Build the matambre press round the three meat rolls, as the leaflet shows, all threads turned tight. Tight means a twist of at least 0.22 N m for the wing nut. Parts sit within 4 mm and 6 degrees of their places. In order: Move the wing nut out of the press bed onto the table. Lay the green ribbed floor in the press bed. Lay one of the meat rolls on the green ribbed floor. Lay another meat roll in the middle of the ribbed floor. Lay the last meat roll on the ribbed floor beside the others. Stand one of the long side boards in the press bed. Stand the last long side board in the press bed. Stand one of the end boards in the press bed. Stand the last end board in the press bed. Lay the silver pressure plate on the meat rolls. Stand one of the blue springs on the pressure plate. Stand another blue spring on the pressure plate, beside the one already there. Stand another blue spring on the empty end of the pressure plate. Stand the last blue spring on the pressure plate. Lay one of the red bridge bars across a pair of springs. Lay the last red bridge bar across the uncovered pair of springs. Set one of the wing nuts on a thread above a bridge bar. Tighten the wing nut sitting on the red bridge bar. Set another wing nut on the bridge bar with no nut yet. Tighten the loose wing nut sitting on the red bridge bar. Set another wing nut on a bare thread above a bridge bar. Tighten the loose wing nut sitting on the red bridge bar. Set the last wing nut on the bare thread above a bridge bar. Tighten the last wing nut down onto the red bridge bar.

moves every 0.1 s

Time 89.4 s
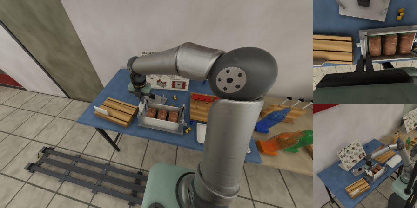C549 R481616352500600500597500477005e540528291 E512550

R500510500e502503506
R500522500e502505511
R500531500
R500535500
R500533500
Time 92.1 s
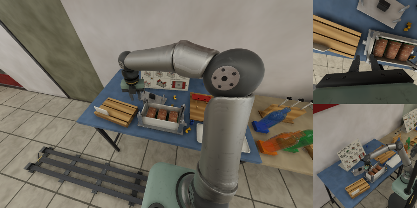C549 R471609353500600500600500510030e539530295 E512550

R469487501500482500500
R464493501500482500500
R462498501500482500500
R460501501500482500500
R459500501500482500500
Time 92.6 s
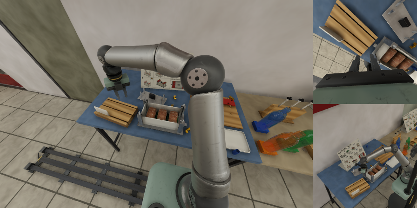C549 R452605353500600500590500543030e528538305 E512550

R460500501500482500500e471523518
R460501501500482500500e469524516
R460501501500482500500e466524511
R459501500501482500500e464525507
R461503501501482500500
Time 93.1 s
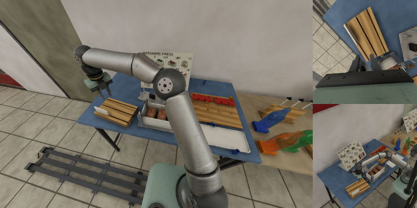C549 R429606354500600500570500572030e510552313 E512550

R463506501500482500500
R467514501500482501500
R472523500501482501500
R478529501501485500500
R484531501500489500500
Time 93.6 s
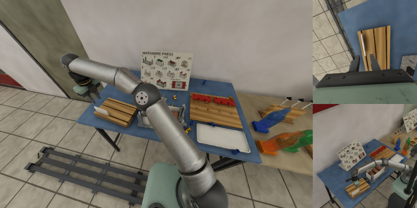C549 R413615354500600500543500590030e492566313 E512550

R492525500500494500500
R498516500
R499508500
hold
hold
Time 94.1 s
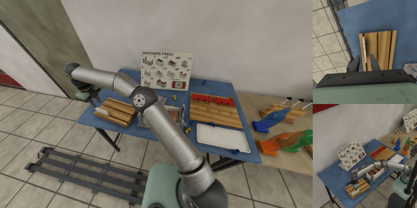C549 R410623354500600500538500593030e491569314 E512550

hold
R500511500
R500523500
R501530500
R501529500
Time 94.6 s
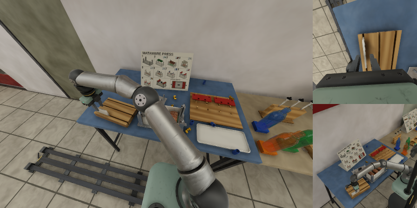C549 R410633354500600500538500593030e492571316 E512550

R500524500e504508507
R499517500
R500508500
hold
hold
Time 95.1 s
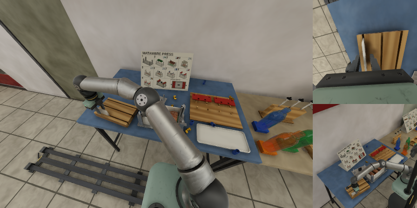C549 R410639354500600500538500593030e493573318 E512550

R500500500500500500470
hold
hold
hold
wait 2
R500487500
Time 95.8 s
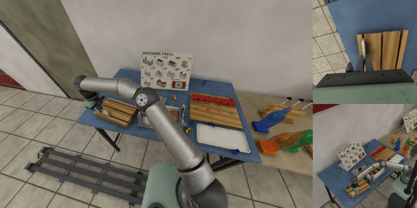C549 R410639354500600500538500593005e493573318 E512550

R500472500
R500458500500501500500
R500450500500504500500
R500447500500507500500
R500447500500510500500
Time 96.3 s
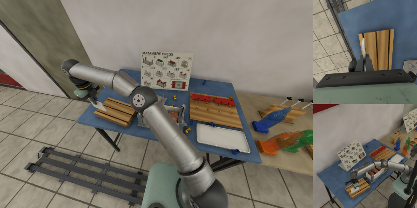C549 R410616355500600500543500590005e490568313 E512550

R501453499500511500500
R503457500500510500500
R510459500500511500500
R521462497500513499500
R534467496500514500500e541463508
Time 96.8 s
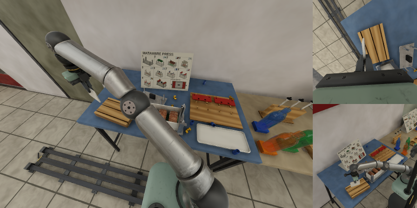C549 R415592354500600500562500579005e486564306 E512550

R540481496500512500500
R543491495500511500500
R546497493499511500500
R551499494499511500500
R553500494499512500500
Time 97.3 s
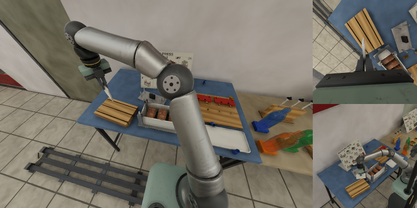C549 R440587351500600500578500563005e517542306 E512550

R553499493500512500500e549471480
R553499494500511500500
R554500494499511500500
R553500493499512500500
R553499494500512499500
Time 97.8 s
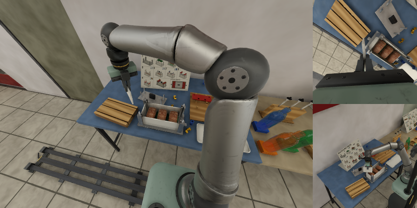C549 R469587347499600500590501543005e540528290 E512550

R553499494500511499500
R553500494499511499500
R553500494499512500500
R553499494500512500500
R553499493500512499500
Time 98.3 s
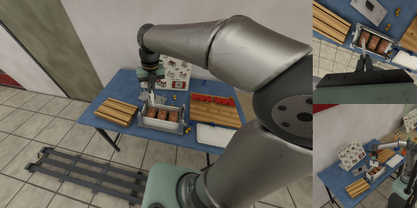C549 R499587344499600500597501522005e544519266 E512550

R553500494500511499500
R553500494500511500500
R554499493500512500500
R553500494499512499500
R551504494499512499500
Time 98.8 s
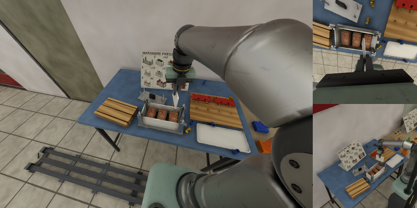C549 R528587340499600500600501500005e537518251 E512550

R541519495500513499500
R528534496500513499500
R515542499500511500500
R505542500500509500500
R500532500
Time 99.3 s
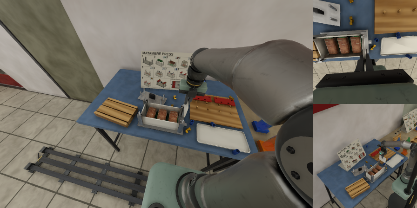C549 R542604338500600499598500478005e539518253 E512550

R499519500
R499508500
hold
hold
R500500499
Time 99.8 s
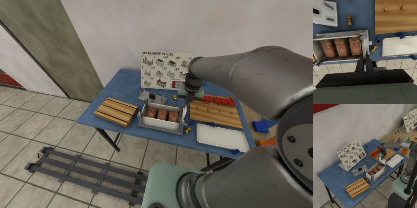C549 R541610338500600500597500477005e541518254 E512550

hold
hold
hold
R500506500
R500513500500501500500
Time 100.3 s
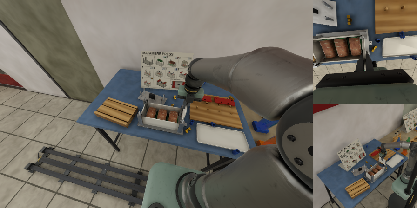C549 R541612338500600499597500477005e541518255 E512550

R500514501
R500511500
R500507500
hold
hold
hold
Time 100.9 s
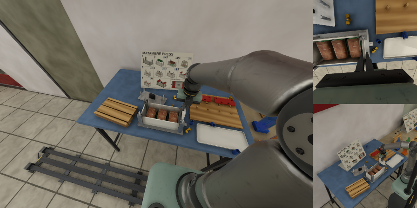C549 R541616338500600500597500477005e543518257 E512550

R500510500
R500521500
R500530500
R500535500e519504520
R500534499e520505521
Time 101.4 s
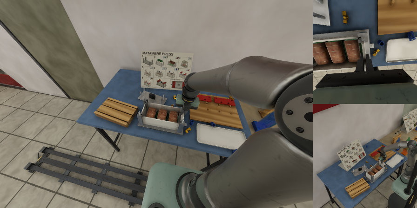C549 R541628338500600499597500477005e549519264 E512550

R501528500
R500520500
R500513500
R500505500
R500501500
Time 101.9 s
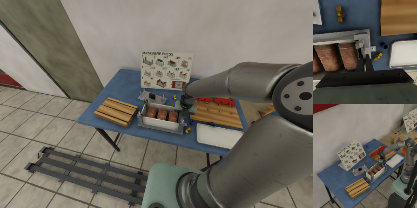C549 R541638338500600500597500477005e555521271 E512550

hold
hold
R500501500500500500515
hold
hold
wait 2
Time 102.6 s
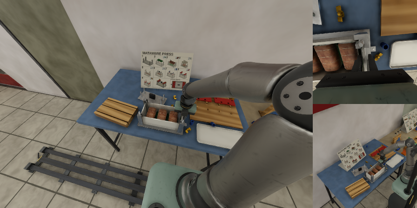C549 R541638338500600500597500477020e555521271 E512550

hold
R500486500
R499471501500500500540
R494461506500501500540
R489457515500502500535
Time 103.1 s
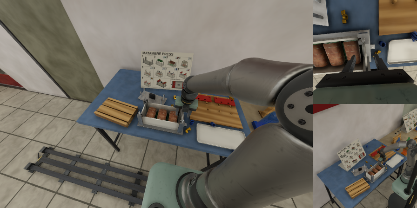C549 R540627339500600500597500476060e550519264 E512550

R480462524500503500500
R473473532499504500500
R469487539499504500500
R467496542500504500500
R466500543501504500500
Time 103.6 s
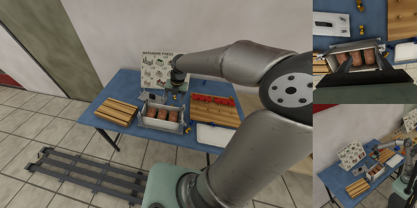C549 R526615357500600499595500469076e554523278 E512550

R466501542500504501500
R465501541500504501500
R466501542501504500500
R465501542501503500500
R466505541501504500500e483531543
